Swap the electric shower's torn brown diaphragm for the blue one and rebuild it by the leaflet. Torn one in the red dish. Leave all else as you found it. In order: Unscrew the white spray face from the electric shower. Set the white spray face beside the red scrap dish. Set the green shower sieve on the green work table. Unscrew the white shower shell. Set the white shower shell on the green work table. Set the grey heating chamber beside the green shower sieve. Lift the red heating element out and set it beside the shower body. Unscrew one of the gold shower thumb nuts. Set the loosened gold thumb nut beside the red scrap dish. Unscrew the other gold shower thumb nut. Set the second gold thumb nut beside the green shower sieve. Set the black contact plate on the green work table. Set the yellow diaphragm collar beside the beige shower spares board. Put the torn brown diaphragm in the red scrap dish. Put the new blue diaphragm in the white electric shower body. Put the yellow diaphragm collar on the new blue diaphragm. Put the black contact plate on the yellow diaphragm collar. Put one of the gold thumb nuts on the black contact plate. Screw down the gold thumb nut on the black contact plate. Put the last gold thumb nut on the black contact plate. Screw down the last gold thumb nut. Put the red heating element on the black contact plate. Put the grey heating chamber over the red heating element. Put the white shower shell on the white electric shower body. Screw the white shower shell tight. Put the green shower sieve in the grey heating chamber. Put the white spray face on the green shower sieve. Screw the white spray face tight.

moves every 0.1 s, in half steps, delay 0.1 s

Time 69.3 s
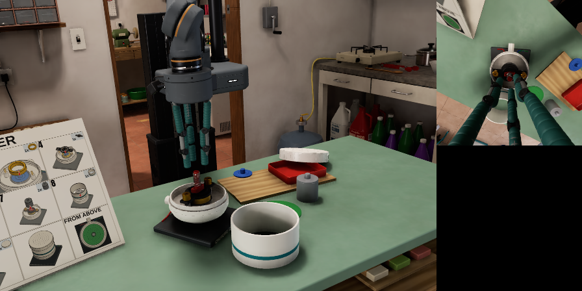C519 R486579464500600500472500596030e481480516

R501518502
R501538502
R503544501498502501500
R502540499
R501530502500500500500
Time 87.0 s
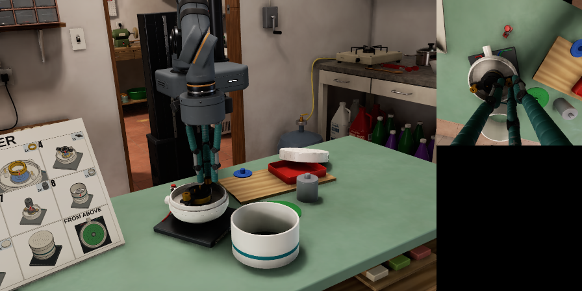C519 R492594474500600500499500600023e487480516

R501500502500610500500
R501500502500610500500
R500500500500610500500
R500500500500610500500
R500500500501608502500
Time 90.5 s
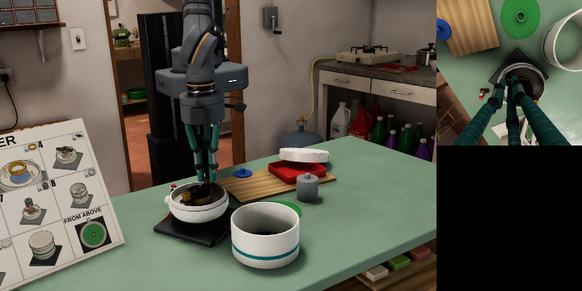C519 R492594474500600500586500448016e491481518

R501498502502390499500
R501498502500392500500
R501498502500392500500
R501498502500390500500
R501498502500390500500
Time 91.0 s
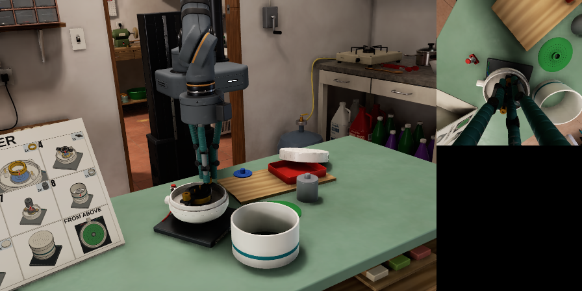C519 R492594474500600500588500548016e489480517

R501498502500390500500
R501498502501390502500
R501498502501392502500
R500498500500392500500
R498498501500390500500
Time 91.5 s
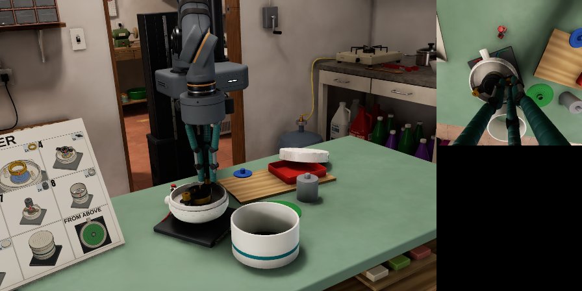C519 R492594474500600500502500600016e487480517

R500498500500390500500
R500498500500390500500
R500498500500390500500
R500498500500398500500
R500498500500438500500
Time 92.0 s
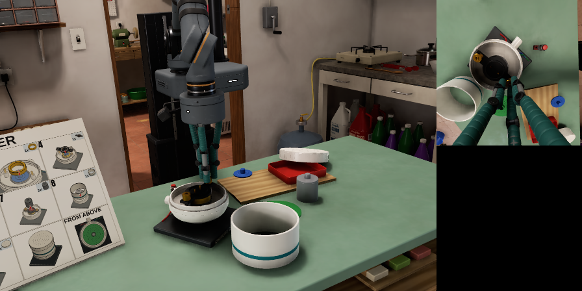C519 R492594475500600500414500552016e484480516

R500498500500478500500
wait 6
R500496500
hold
hold
R500496500500546500510
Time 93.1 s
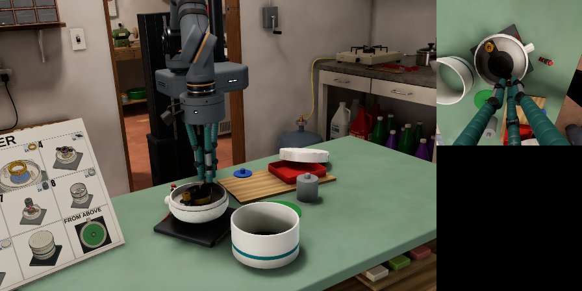C519 R492594475500600500403500526016e484480517

R500496500500594500508
R500498500500610500500
R500502500500610500500
R500502500500610500500
R499502503500608500500
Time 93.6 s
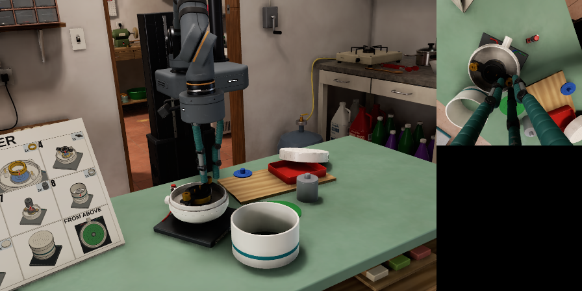C519 R492594474500600500448501586024e485480517

R499500503500608500500
R500500500500610500500
R500500500502610499500
R500500500502610499500
R500500500501610502500
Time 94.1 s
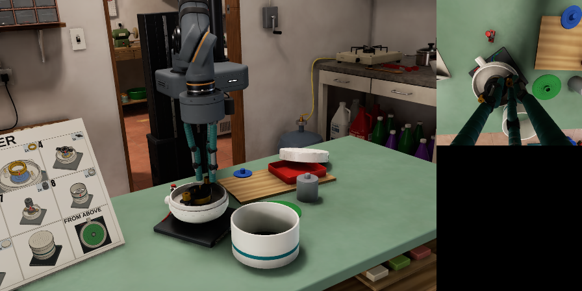C519 R492594475501600500548500588024e487479517

R500500500501608502500
R500500500500608500500
R500500500500602500485
R500500500500562500500
R500500500498514501500
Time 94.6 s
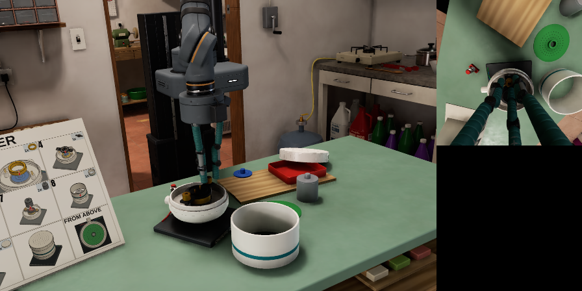C519 R492594474501600500600499504023e489480517

R500500500498462501500
R500500500500424500500
R500500500500408500500
R500500500500406500500
R500500500500406500500
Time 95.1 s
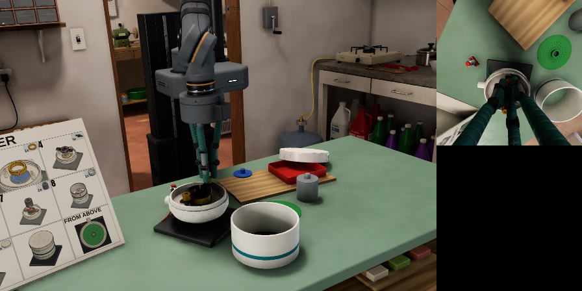C519 R492594475500600500591500542016e489480517

R500500500500408500500
R500500500500408500500
R500500500500406500500
R500500500500406500500
R500500500500408500500
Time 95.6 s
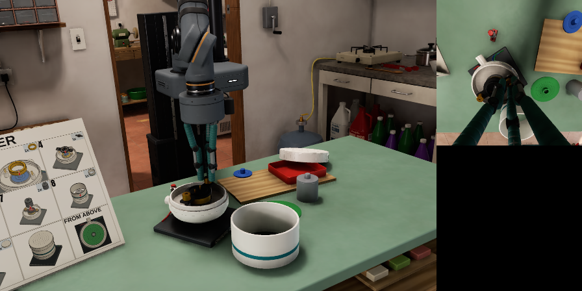C519 R492594475501600500524500597016e487480517

R500500500500408500500
R500500500500406500500
R500500500498400501500
R500498500498394501500
R500498500500390500500
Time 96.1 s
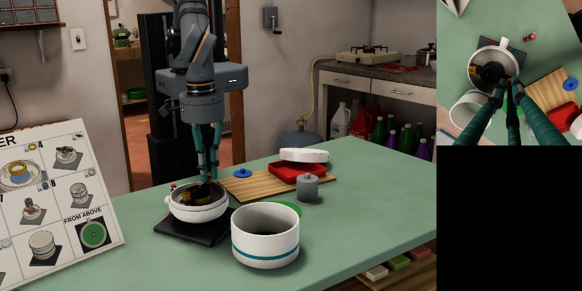C519 R492594474500600500438500579016e485480517

R500496500500396500500
R500498500500438500500
R500498500500480500500
hold
hold
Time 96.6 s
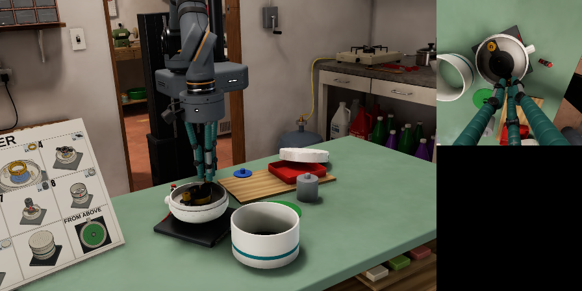C519 R492593475500600500402500521016e483480517

R500500500500500500500
hold
R500492500
R500476500
R506468504500512500500
R517472511500532500500
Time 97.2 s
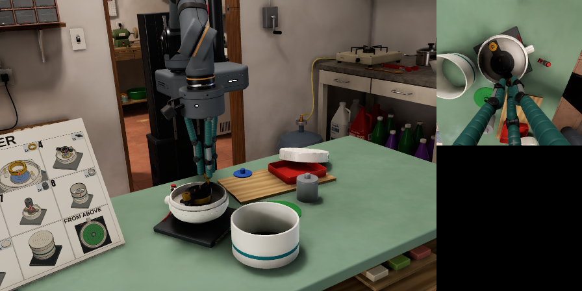C519 R492590475500600500402500522016e483479518

R533484521500556500500
R547500530502582499500
R556514534502596499500
R557522536501600502500
R557526536501598502500
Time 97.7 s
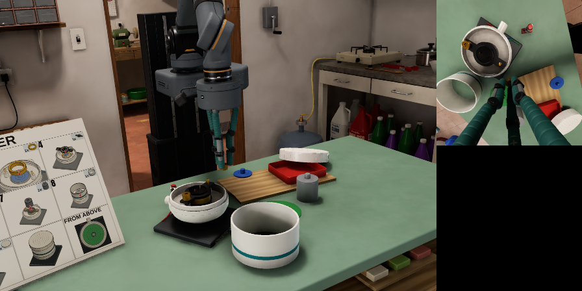C519 R503589482500600500438500579016e490475522

R555528537500600500500
R555530537500600500500
R555530537500600500500
R557532536500600500500
R557536536499602498500
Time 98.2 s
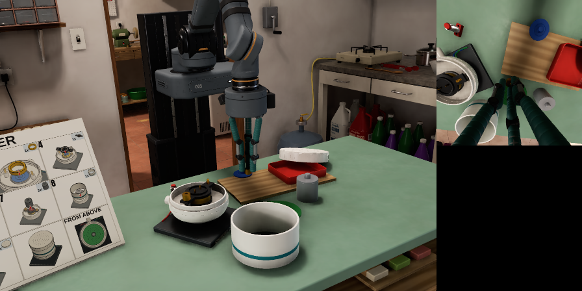C519 R518597492500600500528500596016e505476524

R554540535499602498500
R554544535500600500500
R548544532500588500500
R537544524500566500500
R521538514499540498500
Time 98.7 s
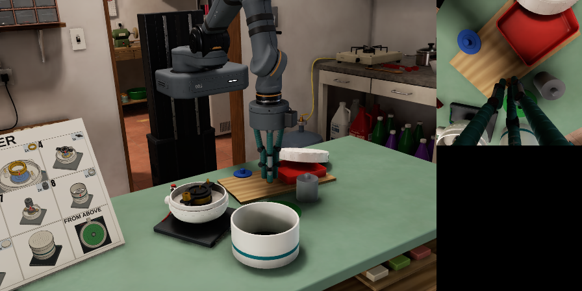C519 R533609501500600500592500539016e520482524

R509528504499516498500
R501516502
hold
hold
R502500499
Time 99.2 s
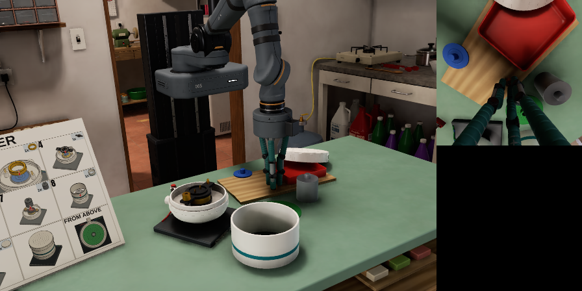C519 R535614502500600500596500527016e524486522

hold
hold
hold
R498502501500500500510
R500502500500500500508
R500500500
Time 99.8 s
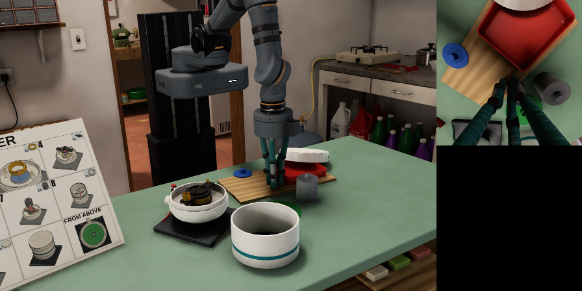C519 R535614502500600500596500528017e524486522

hold
hold
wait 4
R500502500
hold
hold
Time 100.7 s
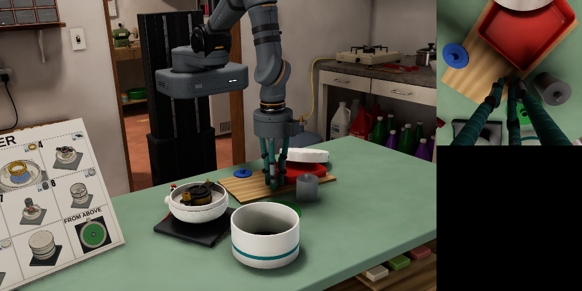C519 R535614502500600500596500528024e524486522

hold
R497476499500502500500
R493452495500508500504
R477438482500538500500
R460436466501570502500
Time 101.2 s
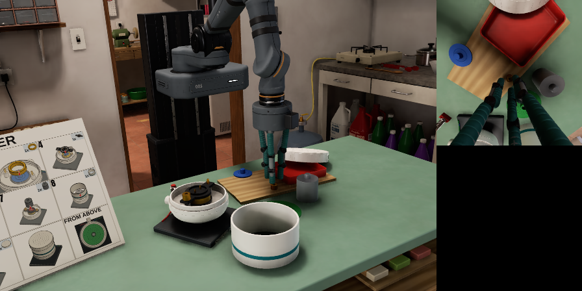C519 R534607501501600500598500521027e522483525

R449442454501590502500
R443454451500600500500
R440464450500604500500
R439468448500606500500
R441472447501606502500
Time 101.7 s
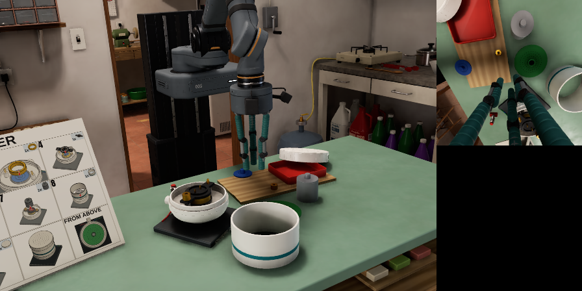C519 R519594488501600500577499437028e510476526

R442476449501604502500
R442478449500604500500
R440480450498604501500
R440482450499604503500
R442486449499604503500
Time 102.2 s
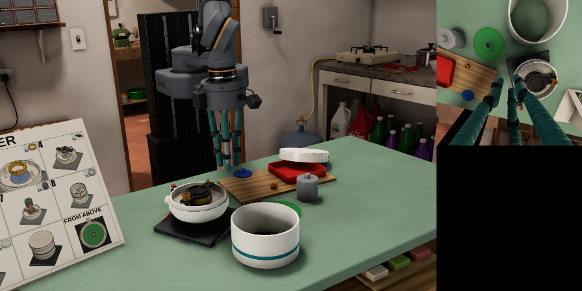C519 R503587474501600500488500401028e500478522

R442488449500604500500
R440492450498604501500
R439496448498604501500
R445502450498602501500
R454512459498584501500
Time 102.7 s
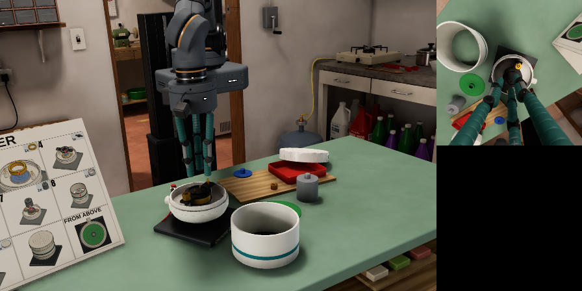C519 R486584460500600500410501457028e491486515

R467520470498560501500
R483518484500534500500
R495514494
R499508498
R500504500498500501500
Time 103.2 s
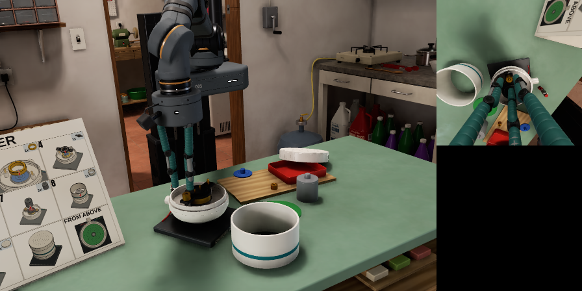C519 R480589455501600501400501495028e485495509

hold
hold
R503514501500530500500
R503528501500556500500
R503528501500542500500
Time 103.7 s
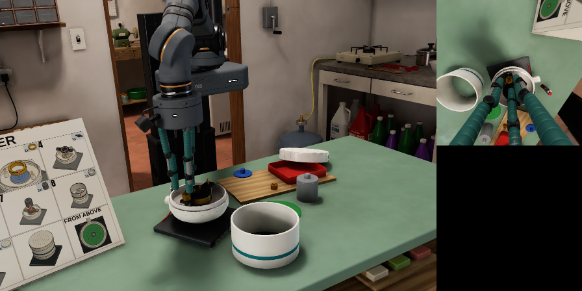C519 R481591455500600500401500510028e486496509

R500522500500518500481
R498512501498504501500
R498504501498498501500
hold
hold
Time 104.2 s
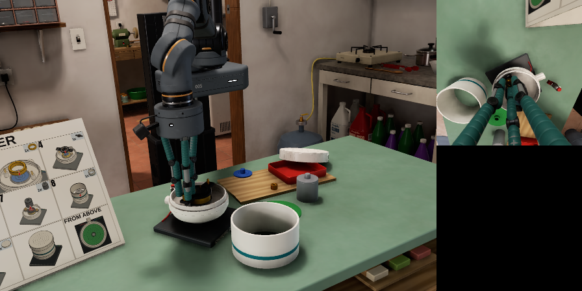C519 R481595455500600499403500523017e487498509

hold
hold
hold
R501500502502452499500
R501500502502406499500
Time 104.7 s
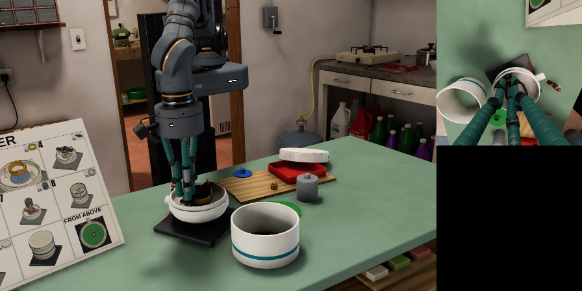C519 R481595455500600499402500518016e487498509

R500498500500392500500
R500498500500392500500
R500498500500390500500
R500498500500390500500
R500498500500390500500
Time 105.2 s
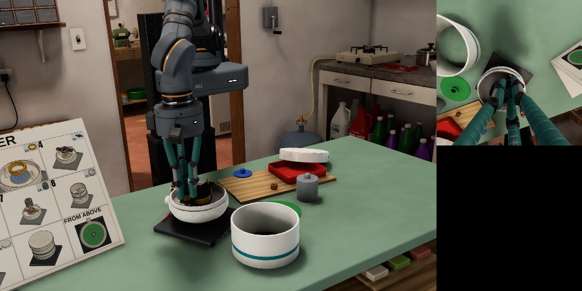C519 R481595455500600500434500425016e485496508

R500498500500390500500
R500498500500392500500
R502498499500392500500
R502498499500390500500
R502498499500390500500
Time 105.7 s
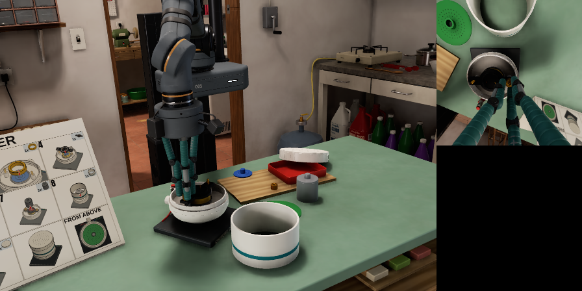C519 R480595455500600500532500405016e483494507

R502498499500390500500
R502498499500390500500
R502498499500390500500
R502498499500390500500
R502498499500390500500
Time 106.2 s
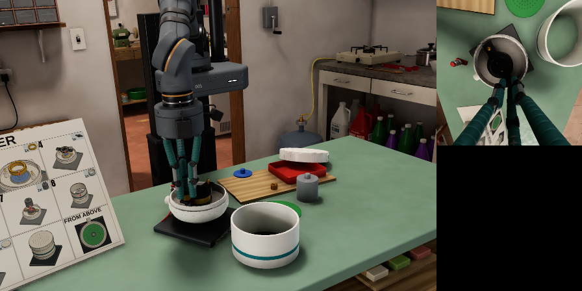C519 R480595455500600500598500481016e480493507

R502498499500390500500
R502498499500390500500
R502498499500392500500
R502498499500392500500
R502498499500390500500
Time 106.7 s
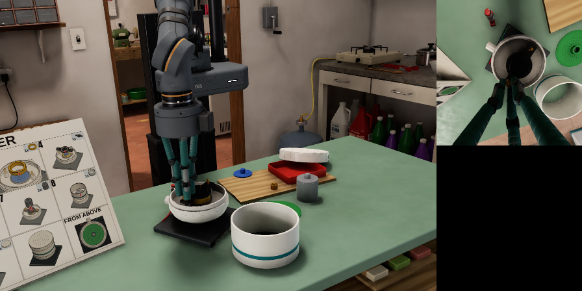C519 R480595455500600499566500575016e478493507

R502498499500390500500
R502498499500390500500
R502498499500390500500
R502498499500390500500
R502498499500390500500
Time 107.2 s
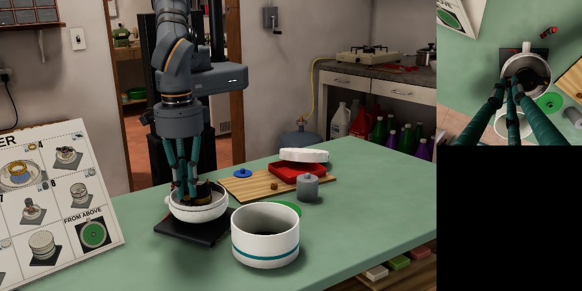C519 R480595455500600500478500598016e476494507

R502498499500398500500
R502498499500438500500
R502498499500478500500
hold
hold
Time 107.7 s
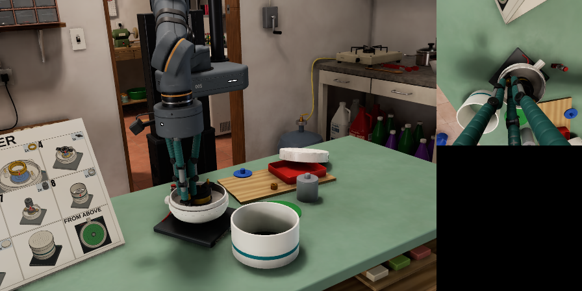C519 R480595455500600500420500560016e475495507

R502498499500546500510
R502498499500592500508
R500498500500608500500
R499500503500610500500
R498502501500608500500
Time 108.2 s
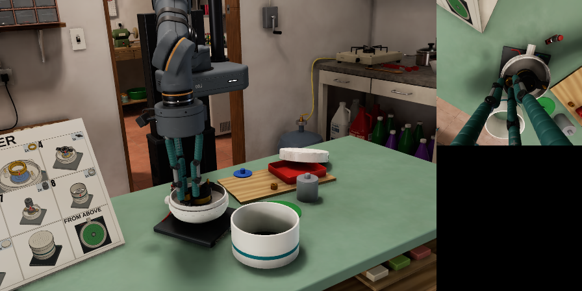C519 R481594455500600500472501596024e476494507

R498502501500606500500
R498500501500606500500
R500498500500606500500
R500500500500606500500
R500500500500606500500
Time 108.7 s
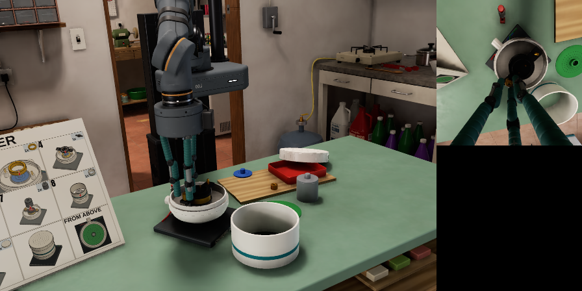C519 R481594455500600499559500581024e478493507

R500500500500606500500
R500500500500606500500
R500500500500606500500
R500500500500606500500
R500500500500606500500
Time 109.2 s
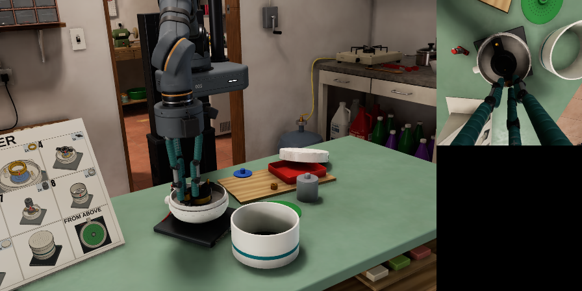C519 R481595455500600500598500483024e480493507

R500500500500606500500e500500500
R501500502500606500500
R498500501500606500500
R500500500500606500500
R501500502500606500500
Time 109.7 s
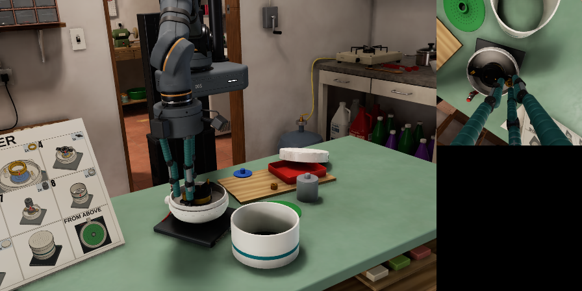C519 R480595455500600500537500407024e481494507

R500500500500606500500
R500500500501606502500
R500500500501606502500
R500500500500606500500
R500500500498606501500
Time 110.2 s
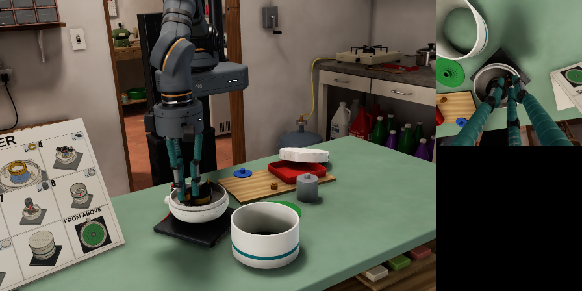C519 R481595455501600500441501420024e484495508

R498500501499606503500
R500500500501606502500
R500500500500598500485
R500502500500560500500
R500500500500512500500
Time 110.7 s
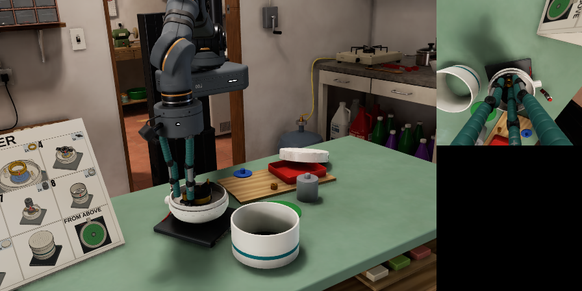C519 R480595455500600500400500501023e486497509

R500500500500454500500
R499500503500410500500
R499500503500392500500
R498498501500388500500
R498498501500388500500
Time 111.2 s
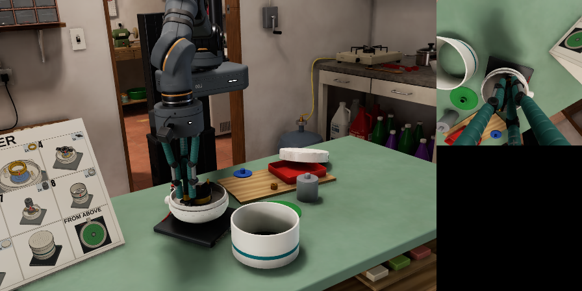C519 R481595455500600500418500442016e485496508

R498498501500390500500
R498498501500392500500
R498498501500392500500
R500498500500390500500
R500498500500390500500
